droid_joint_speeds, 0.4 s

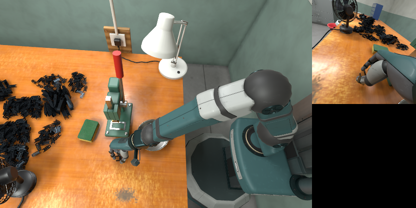R joints -6 31 111 -3 40, 645 94 36, 13 40 -91, 91 -42 -6, 10, tips 15 29 125, 15 65 126, 6 44 75. Torso joints 476. Camera 516 252 804, -2 -49 -87, -100 -4 5

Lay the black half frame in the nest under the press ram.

[0.10, -0.03, 0.40, -0.77, 0.26, 1.00, 0.003, 0.032, -0.013, 0.007, -0.036, -0.014, 0.000, 0.000, -0.007, 0.000]
